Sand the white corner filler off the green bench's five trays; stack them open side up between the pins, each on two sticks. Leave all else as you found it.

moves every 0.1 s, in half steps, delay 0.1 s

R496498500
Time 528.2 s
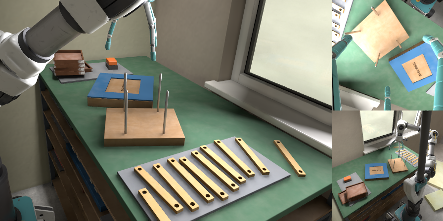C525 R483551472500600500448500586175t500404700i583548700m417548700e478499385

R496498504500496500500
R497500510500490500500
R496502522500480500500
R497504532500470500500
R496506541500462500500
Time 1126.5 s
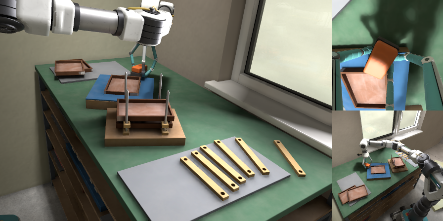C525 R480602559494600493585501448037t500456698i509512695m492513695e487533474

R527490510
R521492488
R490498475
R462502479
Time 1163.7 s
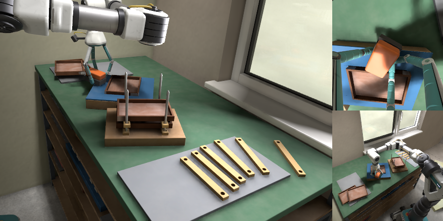C525 R437602533507600496542501591036t500459698i504515693m495515694e490531468

hold
hold
R495498533495508488500
R492500567490516477500
R485502598485524469500e417548632
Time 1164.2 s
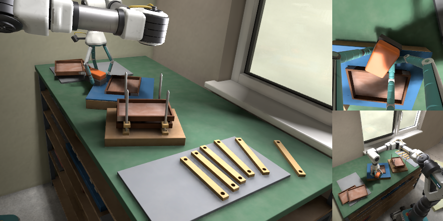C525 R438602534508600496543501590036t500459698i504515693m495515694e489532470

R487502600485524467500e411524630
R509496576490518475500e440494588
R530494540e479476534
R532498475
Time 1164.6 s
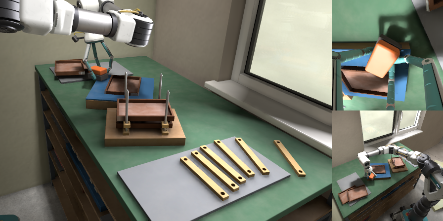C525 R437603549523596485554500584036t500459698i504515694m495515694e476538490

R516504428
R490502459m502475494
R475496516
R491492553
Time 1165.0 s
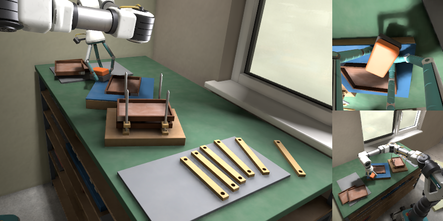C525 R440603544525596485555499583035t500458698i505514694m496514694e479535486

R514494541
R524498476i493479493m505475494
R512502429
R490500457i491480493m502475495
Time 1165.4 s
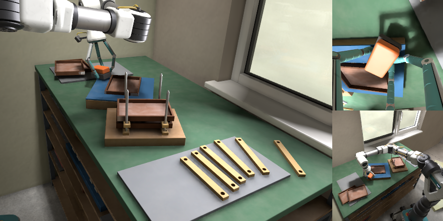C525 R440602550524596484555500583035t500457698i505514694m496514694e476535490

R475496516
R489492551
R514494541
R524498476500500498500
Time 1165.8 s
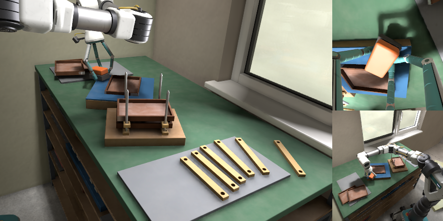C525 R439603549525596484555499583035t500458698i505514694m495514694e476536490

R512502429
R490500457
R475496516t500538491m500475495
R491492553
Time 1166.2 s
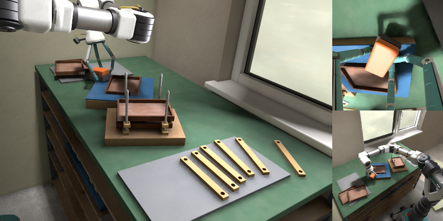C525 R440603544526595485555499583035t500457698i505513694m496514694e479535487

R514494541
R524498476
R511502425
R495500442
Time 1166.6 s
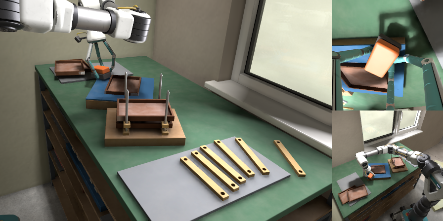C525 R440602550525595484555499583035t500457698i505513694m496514694e476535490

R483496491
R490492527
R506494528
R517498490
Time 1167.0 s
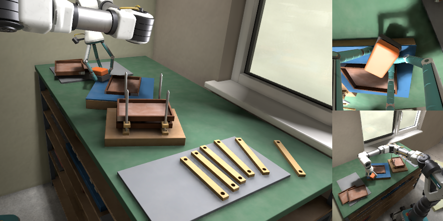C525 R439603546525595484555499583035t500457698i504514693m494514694e477536488

R513502461i493480494m503474494
R496500472
R482496504m500475495
R492492525
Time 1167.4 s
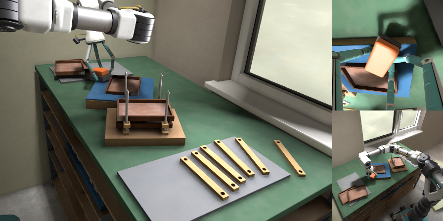C525 R440603544525595485555499583035t500457698i505513694m496514694e479535486

R506494524m503474495
R517498488
R512504459
R496502474
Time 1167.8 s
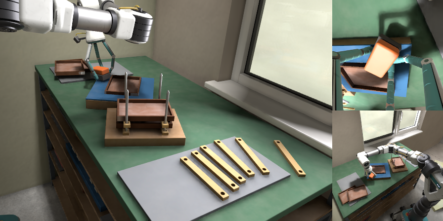C525 R440602547525595484555499583035t500457698i504513694m495513694e477535488

R482496504
R490492525
R506494522
R517498488
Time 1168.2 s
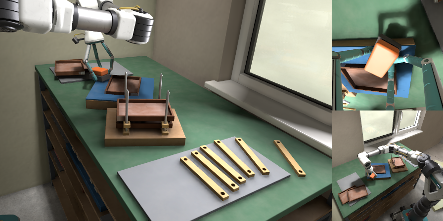C525 R439603546525595484555499583035t500457698i504513694m495514695e477536489

R513502461
R496500474
R482496506
R492492525
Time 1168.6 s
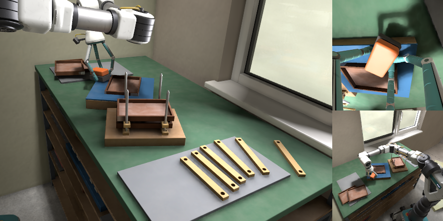C525 R440603544525595485555499583035t500457699i505513694m496513694e479535486

R506494522
R517498488i494481494m503474494
R513502461
R498500474
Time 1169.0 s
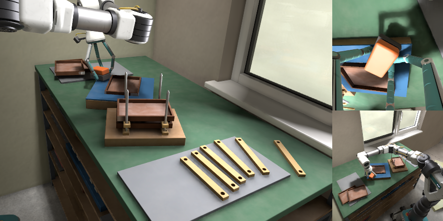C525 R440602547525595484555499583035t500457699i505513694m495513694e477536488

R484496505m500475495
R490494525
R504494524
R514498497m503474494
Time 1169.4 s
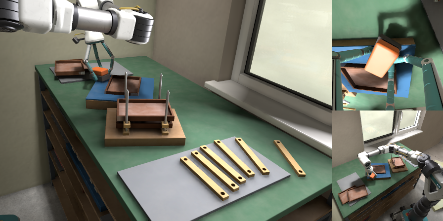C525 R439603546525595484555499583035t500457698i504514694m494514695e477536488

R512502473
R492502475e509494489
R474498484502500502500m500474495
R475492468507492511500
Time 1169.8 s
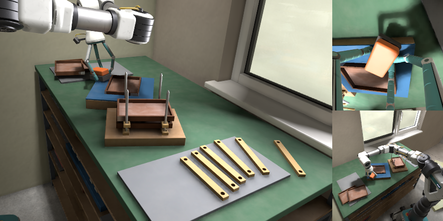C525 R440603545525595484555499583035t500457698i505513694m495514694e478535487

R487488443512482523500
R501488426515476531500
R508488429515476533500i495480495m503474494
R502492456508484523500
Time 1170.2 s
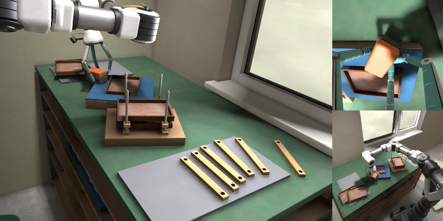C525 R438602538517598491549499587035t500457698i504514694m494514695e485532478

R500494478
hold
R498498496500500502500
hold
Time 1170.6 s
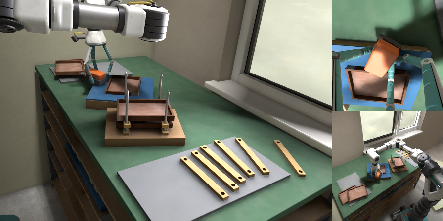C525 R437602533508600496543500590035t500457698i504514694m494514695e490529469

hold
R498496498
R498496518497504494500
R495498551493512485500
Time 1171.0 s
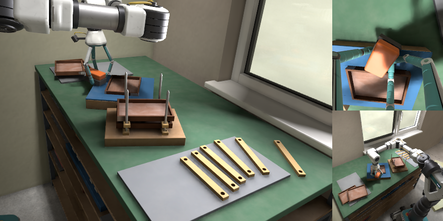C525 R437602533507600496543500590035t500457698i504514694m494514695e490529468

R491500583488520475500
R489502601485524469500
R498500589487520471500
R515496559492514481500
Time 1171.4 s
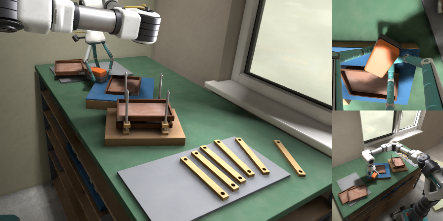C525 R438602544517598489551501586035t500457698i504514694m494514695e481534483

R526496516
R525502470i496480495
R505504463
R485498491
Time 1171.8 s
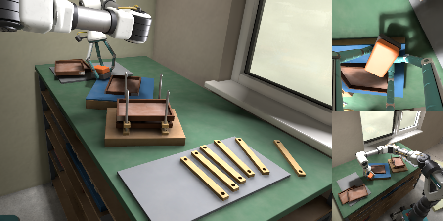C525 R440602550524596484556500583035t500457699i505513694m496513694e476536489

R484494520i494481494m500475495
R499492530
R515496507
R519502468
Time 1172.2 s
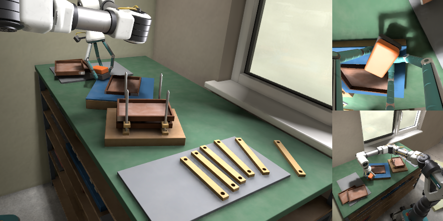C525 R439602551524596484556499583035t500457699i505513694m495514694e476536491

R502502452
R480500460
R472494460503494506500
R479492444508486517500
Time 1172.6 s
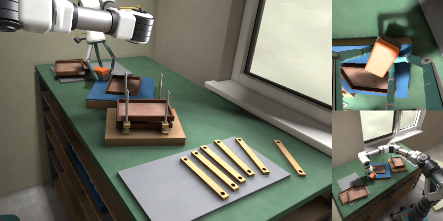C525 R440603546524596485556499583035t500457699i505513694m495514694e478536487

R493490426512478527500
R505488421515476531500
R505490441512480527500
R499492468
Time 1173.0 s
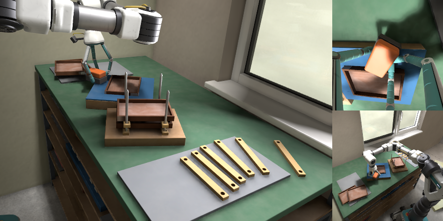C525 R438602537514599492547500588035t500457698i505513694m495514694e486532475

hold
hold
hold
hold
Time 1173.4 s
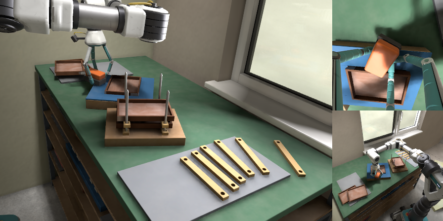C525 R437602533507600496543500590035t500457698i505513694m495514694e490529469

R498478496
R502458498
R514430499500502500500m501473494
R532416499500504498500
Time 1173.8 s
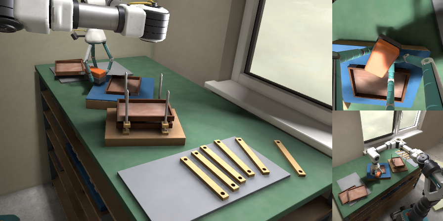C525 R437598533507600496543501590035t500457698i505513694m495514694e490529468

R568430502498510498500
R601458503496514496500
R625482503496518496500
R635492504496520496500
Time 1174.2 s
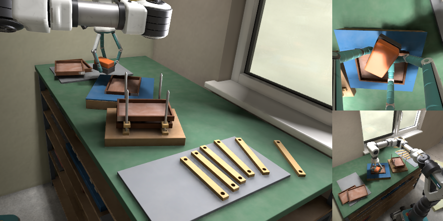C525 R449588534508600494548501588035t500457699i505513694m495514694e492525465

R637496504495520494500
R637496504495518494500
R637498504495518494500
R637498504495518494500
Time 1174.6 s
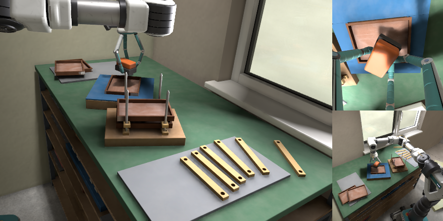C525 R472588535509599490557503582035t500457699i505513694m495514694e494522458

R637498504495520494500
R637500504495520494500
R637506504495518494500i497480495
R635514504495518494500
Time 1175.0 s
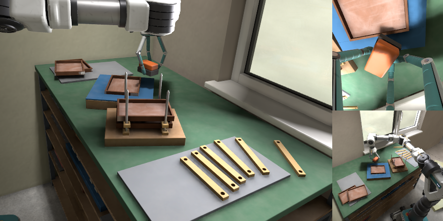C525 R495589535510599486566504575035t500457699i505513694m495514694e495521456

R631528504495518494500
R623542503495518494500
R604566501497516494500
R580588501498512496500
